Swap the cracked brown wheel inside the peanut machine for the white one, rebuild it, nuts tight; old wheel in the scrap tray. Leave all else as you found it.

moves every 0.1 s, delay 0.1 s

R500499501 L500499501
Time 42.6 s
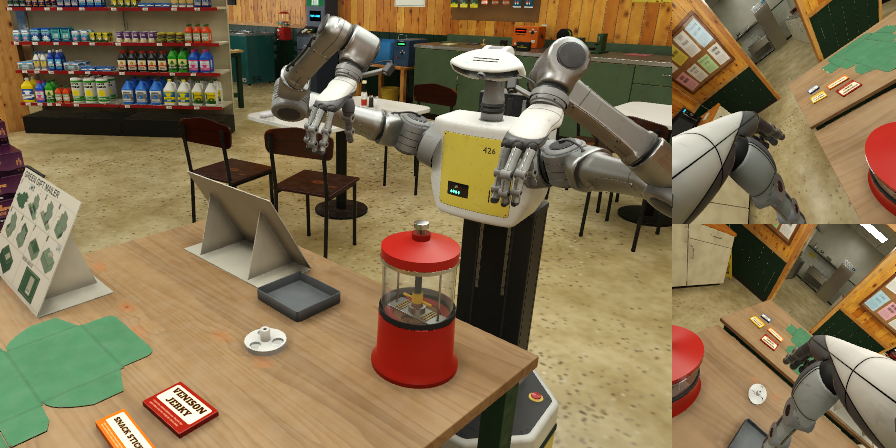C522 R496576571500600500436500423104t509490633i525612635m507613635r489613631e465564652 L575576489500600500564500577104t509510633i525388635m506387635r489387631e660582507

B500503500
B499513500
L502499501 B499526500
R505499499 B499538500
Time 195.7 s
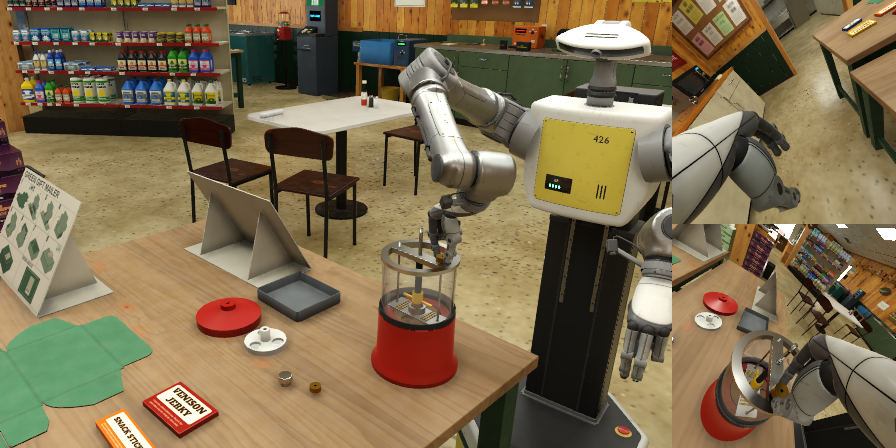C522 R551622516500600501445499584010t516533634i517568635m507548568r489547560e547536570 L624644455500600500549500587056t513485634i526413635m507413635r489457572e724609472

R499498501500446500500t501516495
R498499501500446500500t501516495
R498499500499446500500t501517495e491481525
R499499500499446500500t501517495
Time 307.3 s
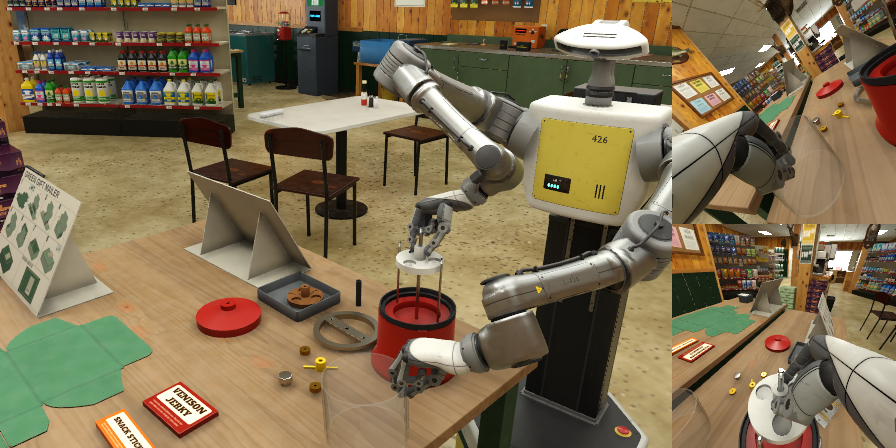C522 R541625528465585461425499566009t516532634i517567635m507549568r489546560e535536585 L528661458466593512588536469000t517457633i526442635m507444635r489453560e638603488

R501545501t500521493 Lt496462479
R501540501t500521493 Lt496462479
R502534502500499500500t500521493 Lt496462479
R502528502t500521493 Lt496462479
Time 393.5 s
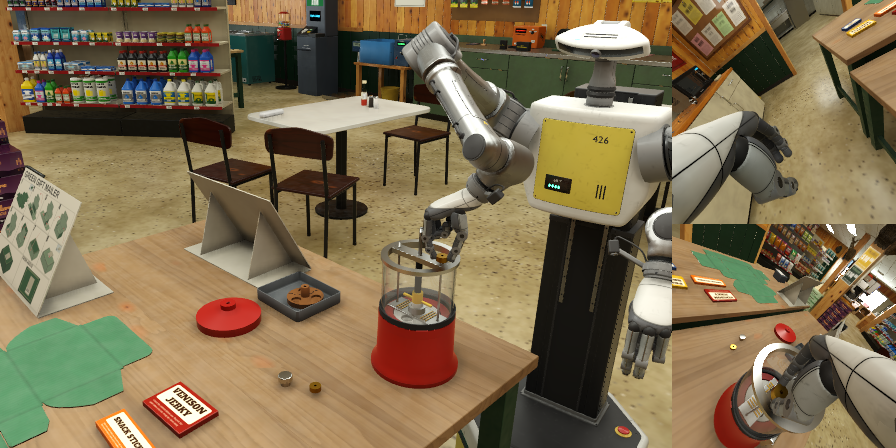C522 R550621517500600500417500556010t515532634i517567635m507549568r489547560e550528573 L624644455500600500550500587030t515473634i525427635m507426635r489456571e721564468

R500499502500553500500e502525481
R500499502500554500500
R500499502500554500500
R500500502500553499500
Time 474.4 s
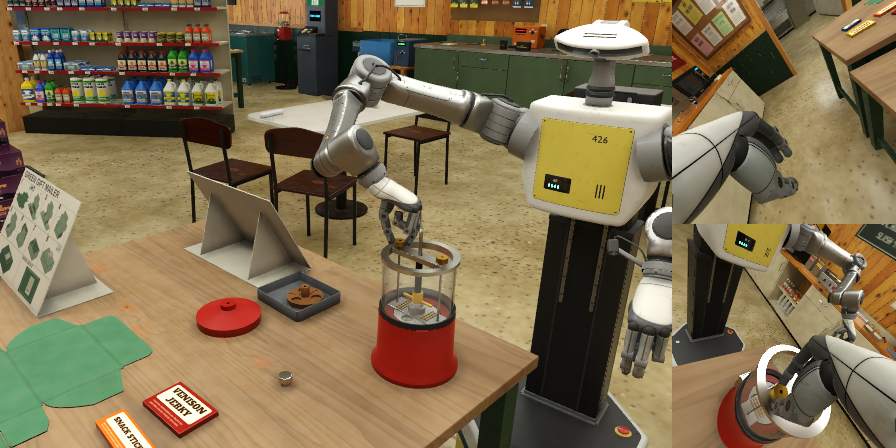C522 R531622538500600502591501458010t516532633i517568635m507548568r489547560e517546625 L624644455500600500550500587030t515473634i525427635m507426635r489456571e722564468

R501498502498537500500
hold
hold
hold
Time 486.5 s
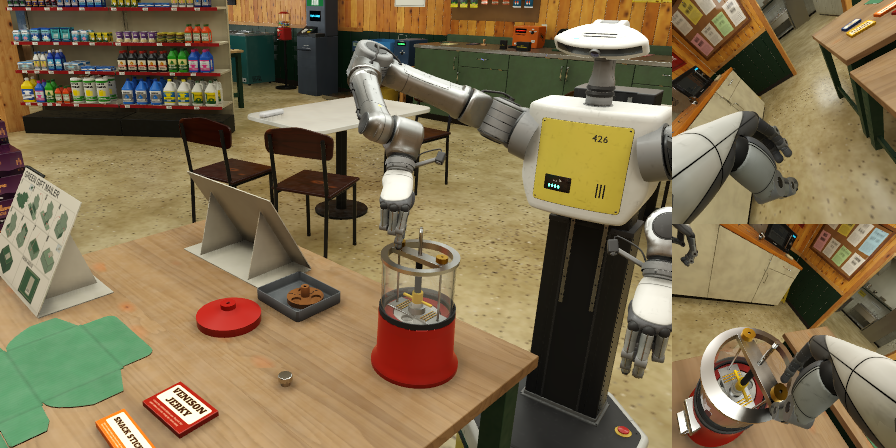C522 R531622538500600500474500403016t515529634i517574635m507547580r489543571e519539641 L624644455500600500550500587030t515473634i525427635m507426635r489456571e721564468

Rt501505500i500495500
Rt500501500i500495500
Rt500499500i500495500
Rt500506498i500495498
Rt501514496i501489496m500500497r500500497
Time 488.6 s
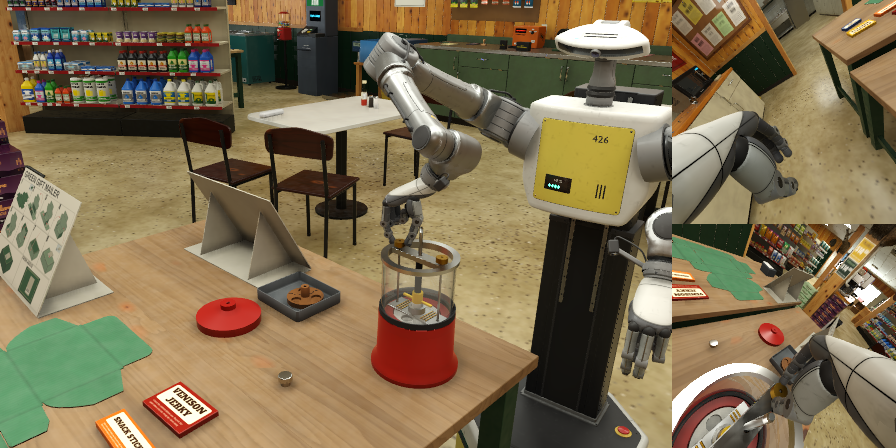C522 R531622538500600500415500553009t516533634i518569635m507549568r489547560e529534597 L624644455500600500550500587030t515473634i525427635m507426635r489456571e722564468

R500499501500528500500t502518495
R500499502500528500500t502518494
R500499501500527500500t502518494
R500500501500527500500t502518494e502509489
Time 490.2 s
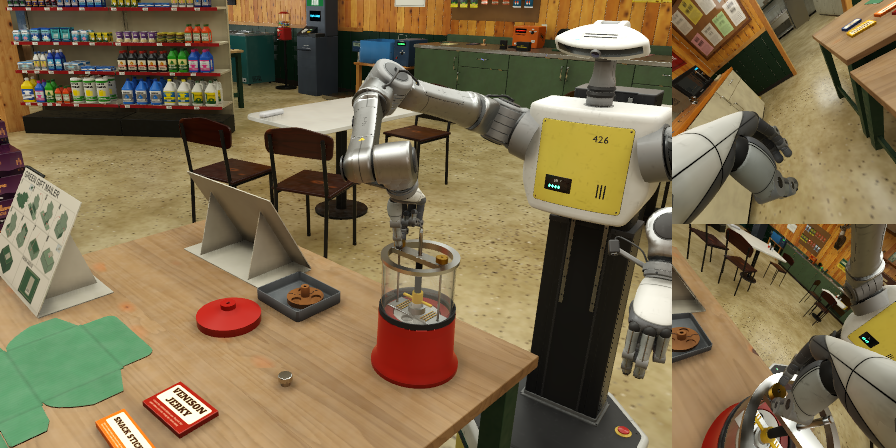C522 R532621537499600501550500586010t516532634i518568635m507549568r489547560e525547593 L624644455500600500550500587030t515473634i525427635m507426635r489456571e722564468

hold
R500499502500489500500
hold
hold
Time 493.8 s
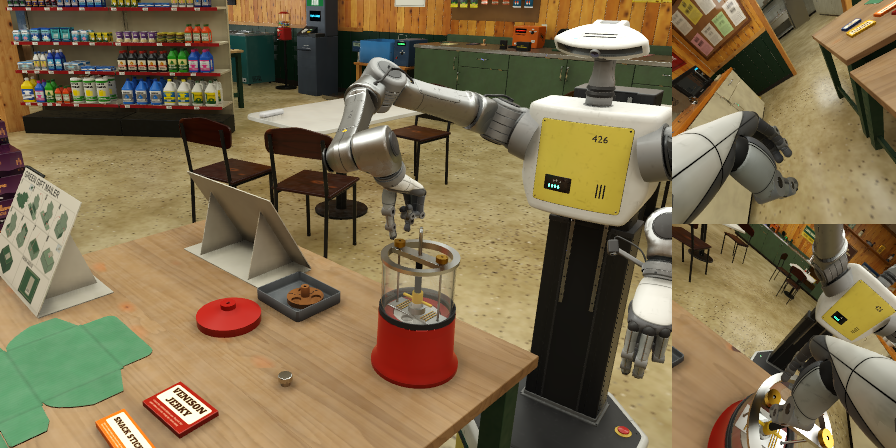C522 R531612538500600500569500573022t514524634i516577635m507547580r489543571e524544599 L624644455500600500550500587030t515473634i525427635m507426635r489456571e722564468

R500477501
R500488501
hold
hold
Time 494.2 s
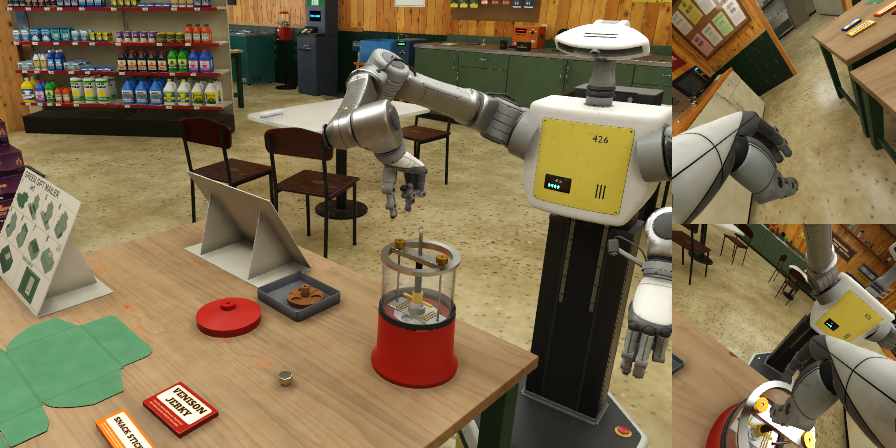C522 R531604538500600500569500573022t514524634i516577635m507547580r489543571e524542599 L624644455500600500550500587030t515473634i525427635m507426635r489456571e722564468

hold
Rt500499501i500502501m500500502
Rt498491501i501512502m499501514
Rt496479501i504522502m498514537
Rt495471499i507528499m497545550
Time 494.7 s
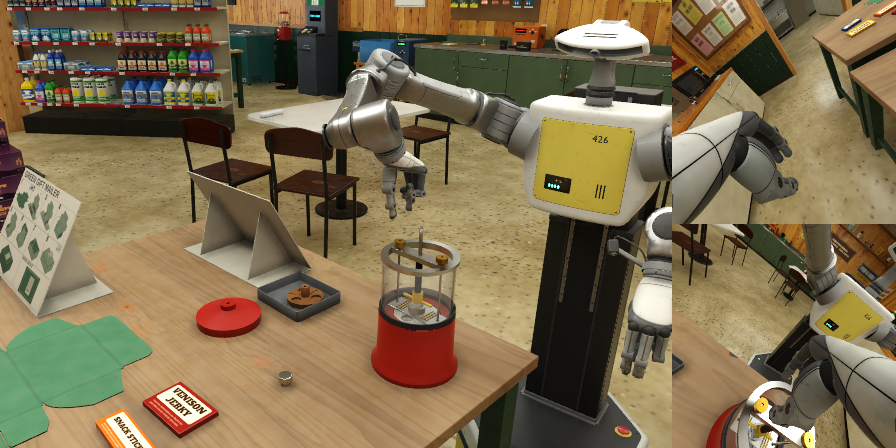C522 R531604538500600500569500573038t513515635i518590637m506548597r489543571e524542599 L624644455500600500550500587030t515473634i525427635m507426635r489456571e722564468

Rt496475498i505520499m499557540
Ri506513498m502545519
Rm503527503
Rm502512499
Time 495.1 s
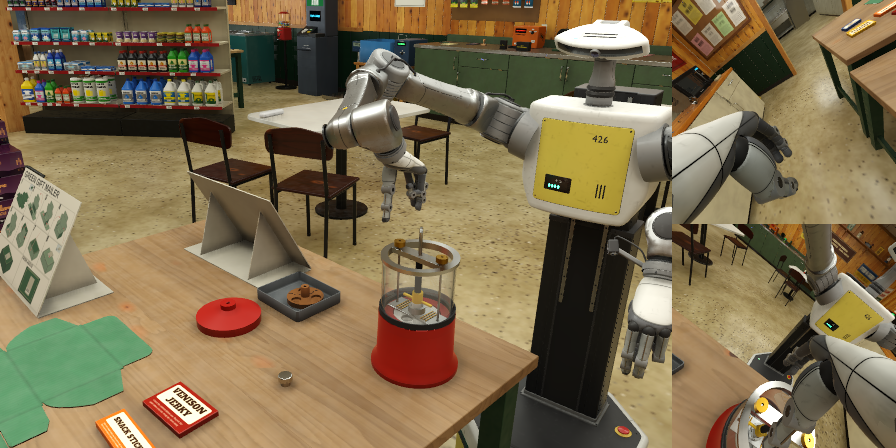C522 R531604538500600500569500573102t509491633i525612635m506606637r489543571e524542599 L624644455500600500550500587030t515473634i525427635m507426635r489456571e722564468

Rt500501500i500499500m500504498
R501499501500487500500t501505500i500495500m500496499
R501499501499467500500t501509501i500492501m500491500e514487482
R501499501500452500500t502510500i500491500m500489500e522475478
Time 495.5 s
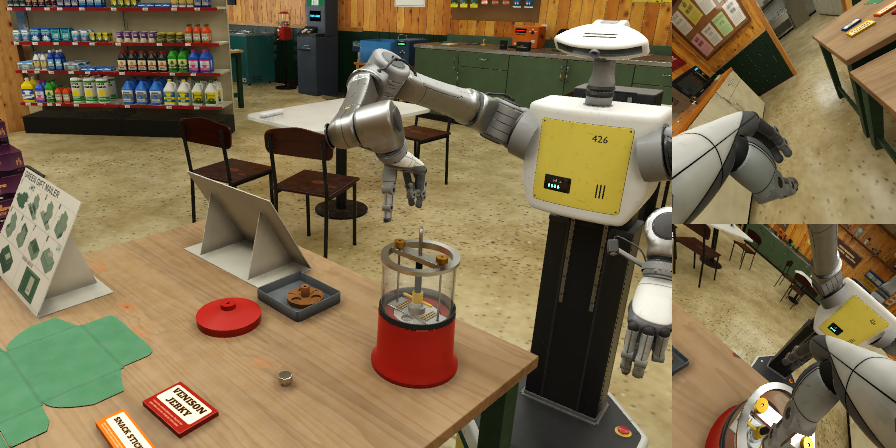C522 R530604538500600499553500585095t510496634i526607635m507607635r489543571e526540597 L624644455500600500550500587030t515473634i525427635m507426635r489456571e722564468

R502498501500447501500t502510500i500490500m500489500e523472482
R494498504500456501500t502510500i500490500m500489500
R481498508500471501500t502511500i500490500m500489500
R468499512501480500500t501506500i500490500m500495500
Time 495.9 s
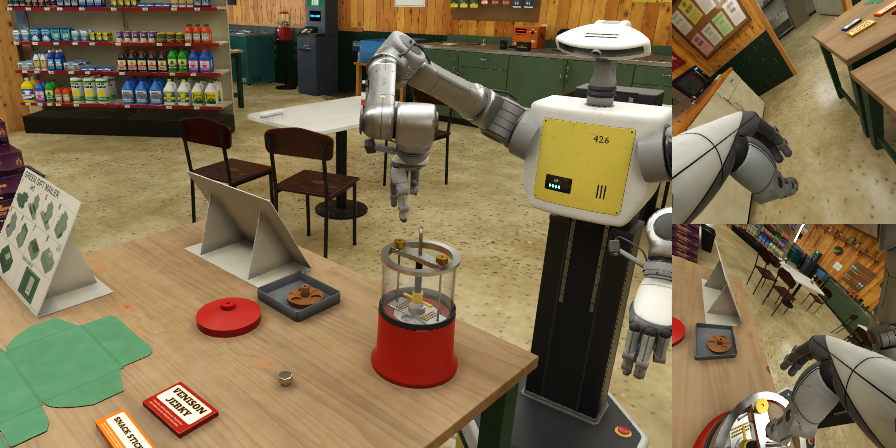C522 R529604539500600499499501600072t511507634i526596636m507594635r489543571e532532594 L625644455500600500550500587030t515473634i525427635m507426635r489456571e722564468

R460500515501482500500t501504500i500496500m500495500
R458503516500481501500t501504500i500496500m500497500e495498513
R459506516500481501500t500504500i500499500r500500499
R461510515500480501500t500510499i500495499m500495499r500500497
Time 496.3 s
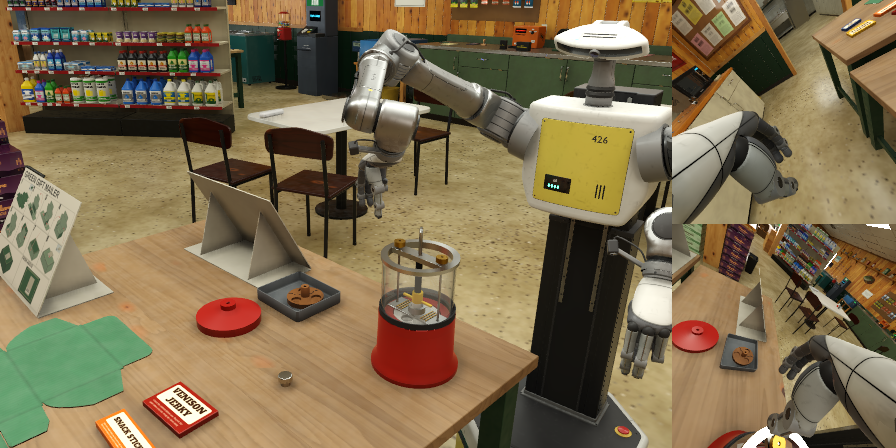C522 R511605545501600500470500595057t513514634i526588636m507588635r489543571e529531601 L624644455500600500550500587030t515473634i525427635m507426635r489456571e722564468

R461514514500480501500t500501500i500499500m500499500r500500501
R462519514499480501500r500500501
R463523514499480501500
R464525514500480501500
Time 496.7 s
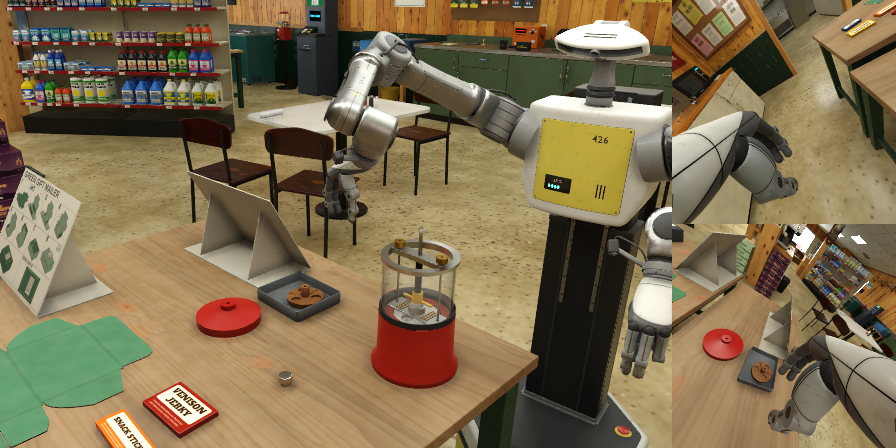C522 R497611550501600500447501585054t513516634i526587636m507586635r489543571e526533607 L624644455500600500550500587030t515473634i525427635m507426635r489456571e722564468

R464525514500481501500
R464525514499481501500
R464525513499480501500
R464526513499480501500
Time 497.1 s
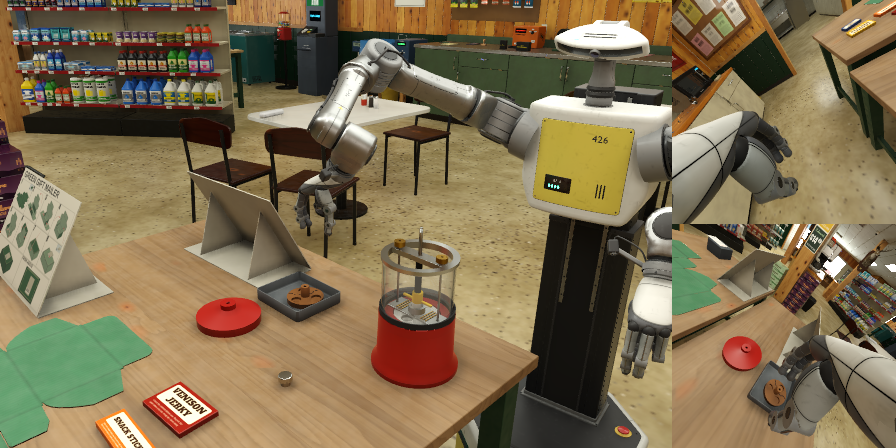C522 R481623555501600501424500565055t513515634i526587636m507586635r489543571e521539616 L624644455500600500550500587030t515473634i525427635m507426635r489456571e722564468

R464525513499480501500
R464525514499480501500
R465525514499480501500
R464525513499480501500
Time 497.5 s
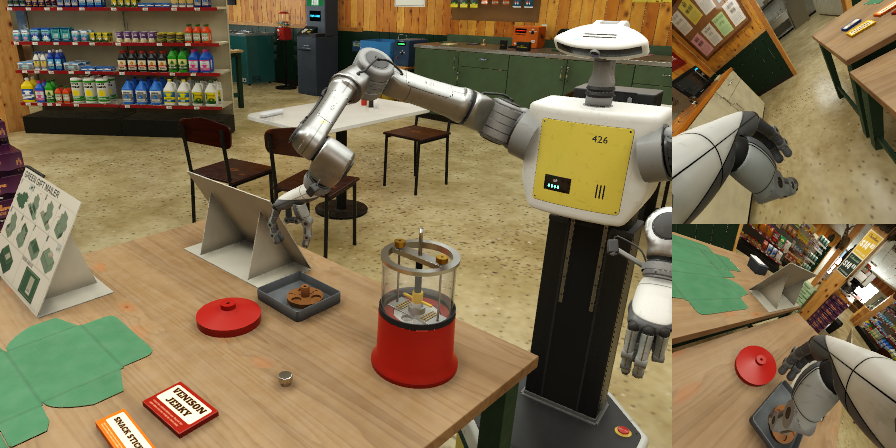C522 R466634560501600501409501541055t513515634i526587636m507586635r489543571e517545624 L624644455500600500550500587030t515473634i525427635m507426635r489456571e722564468

R464525513499480501500
R464525513499480501500
R465525514499481501500
R465525513499481501500
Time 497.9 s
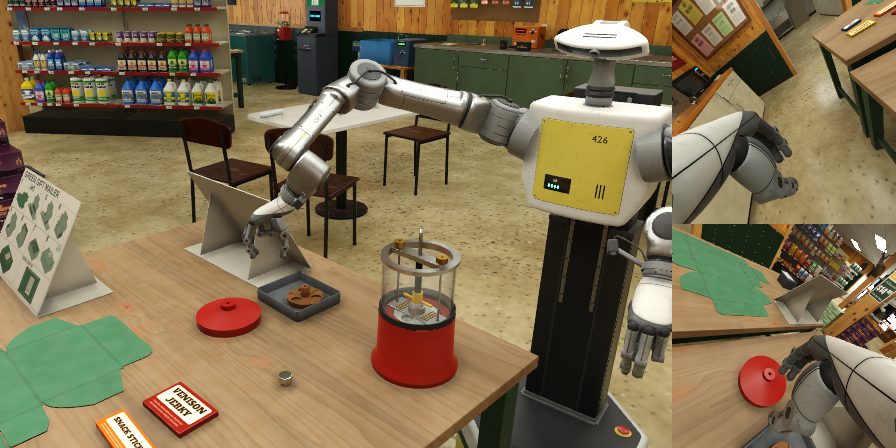C522 R451645566501600501401501514055t513515634i526587636m507586635r489543571e514553630 L624644455500600500550500587030t515473634i525427635m507426635r489456571e722564468

R465525513499480501500
R464525513498480501500
R464526513498480500500
R467529512498482501500
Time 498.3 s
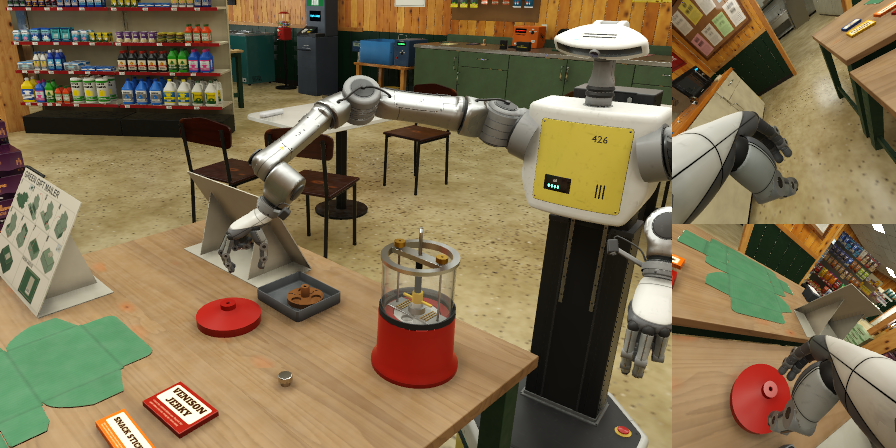C522 R438654570501600501401501490055t513515634i526587636m507586635r489543571e512562633 L624644455500600500550500587030t515473634i525427635m507426635r489456571e722564468

R472535511499484501500
R481533508499490502500
R490527504498495502500
R497515501
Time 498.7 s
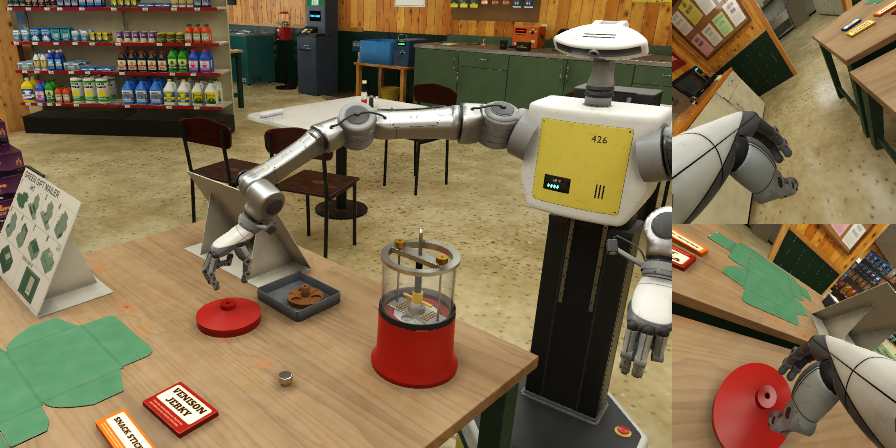C522 R427667574501600501404501471055t513515634i526587636m507586635r489543571e511579633 L624644455500600500550500587030t515473634i525427635m507426635r489456571e722564468

R501506500
hold
R502499501500500500500
hold
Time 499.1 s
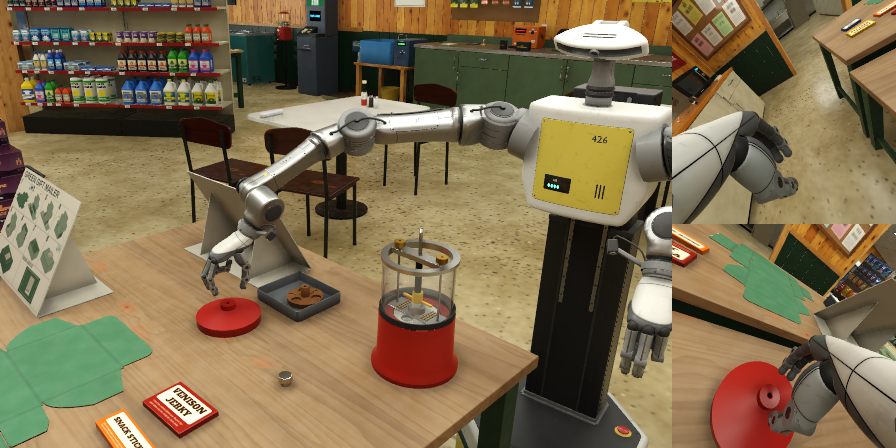C522 R427671574500600500405500470055t513515634i526587636m507586635r489543571e511583633 L624644455500600500550500587030t515473634i525427635m507426635r489456571e722564468

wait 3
R502498500
R502497499
R503497499
hold
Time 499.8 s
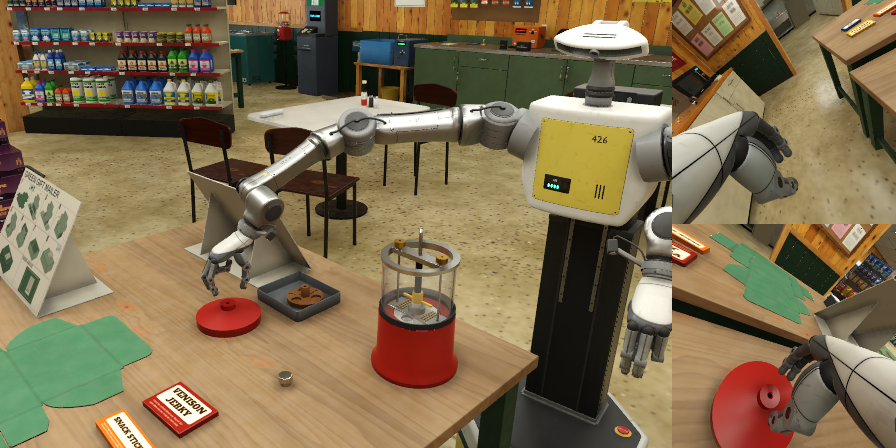C522 R427670573500600500405501470055t513515634i526587636m507586635r489543571e511583633 L624644455500600500550500587030t515473634i525427635m507426635r489456571e722564468

hold
hold
R498507500
R496515499500499501500
R497521499
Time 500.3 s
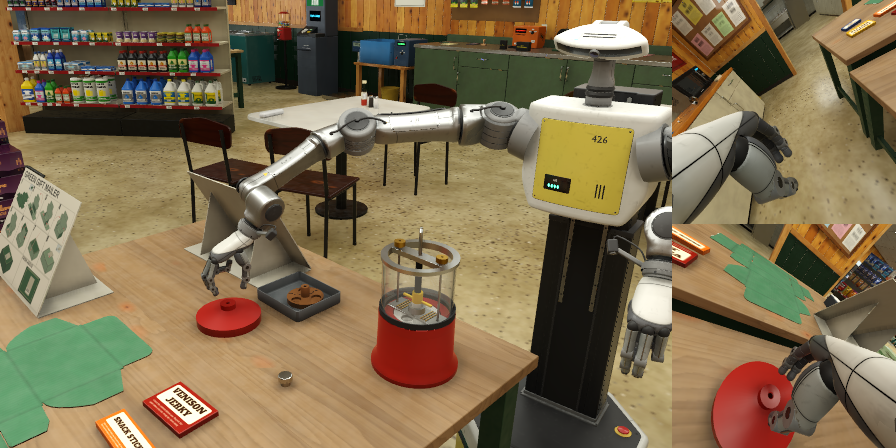C522 R426672573500600500405501470055t513515634i526587636m507586635r489543571e511586631 L624644455500600500550500587030t515473634i525427635m507426635r489456571e722564468

R499520499
R501517501
R501511501
R501505500
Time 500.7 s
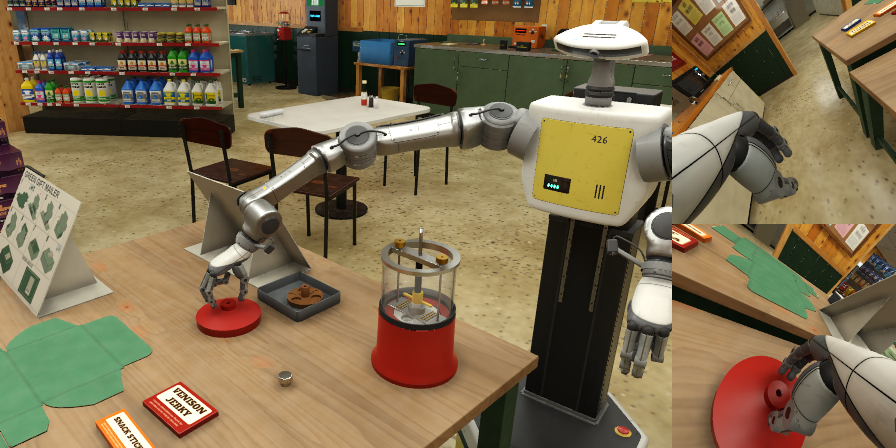C522 R425680573500600500405500469055t513515634i526587636m507586635r489543571e512592629 L624644455500600500550500587030t515473634i525427635m507426635r489456571e722564468

R502501500
hold
hold
Rt500501500i500498500m500498500
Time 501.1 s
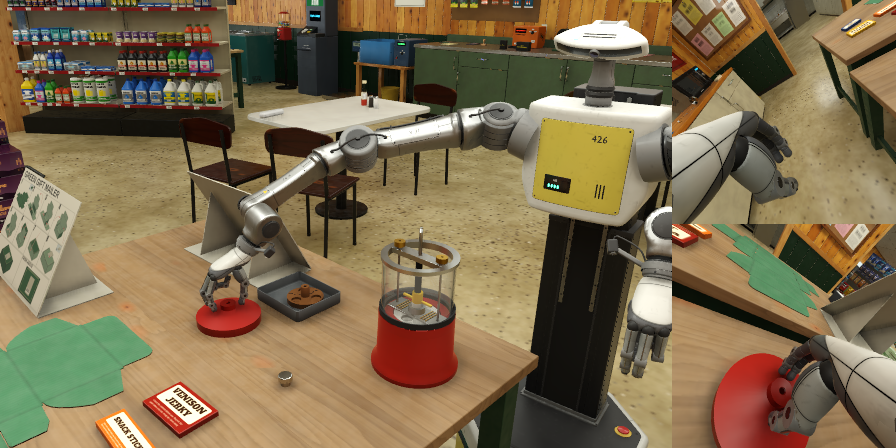C522 R425682573500600500405500469055t513515634i526587636m507586635r489543571e512594629 L624644455500600500550500587030t515473634i525427635m507426635r489456571e722564468

Rt501505500i500495500m500495500
Ri500495500m500495500
Ri500495500m500495500
Rt501503500i500494500m500495500
Rt500503500i500494500m500495500
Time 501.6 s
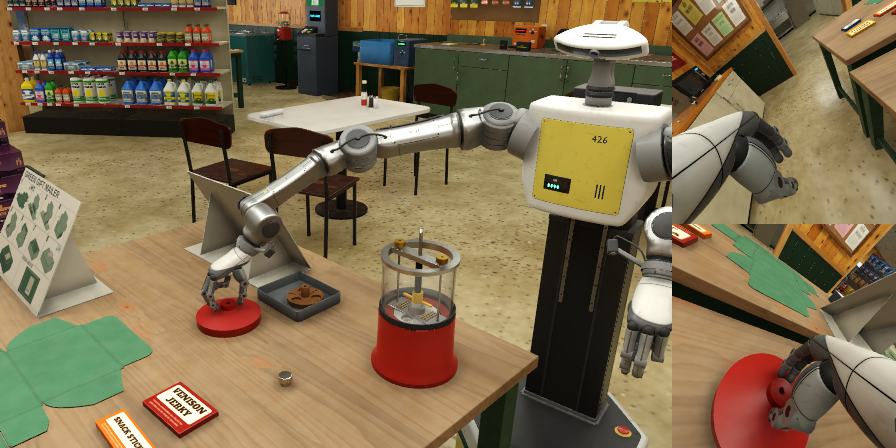C522 R425682573500600500405500469044t514520634i526581636m507580635r489543571e512594629 L624644455500600500550500587030t515473634i525427635m507426635r489456571e722564468

Rt501503500i500494500m500495500
Rt501503500i500494500m500495500
Rt501503500i500494500m500495500
Rt500499501i500499500m500495500
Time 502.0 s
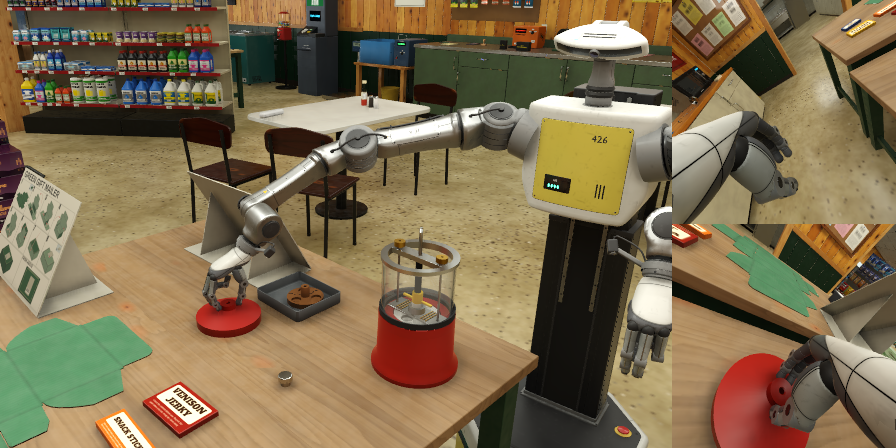C522 R425681573500600500405500469035t514523634i526574636m507574636r489543571e512594629 L624644455500600500550500587030t515473634i525427635m507426635r489456571e722564468

Rt500506499i499497499m500498499
Rt501518496i499492497m500494497r500500497
Rt503528492i498487496m500489495
Rt502521495i499490497m500492497r500500497
R502497500t501519496r500500497
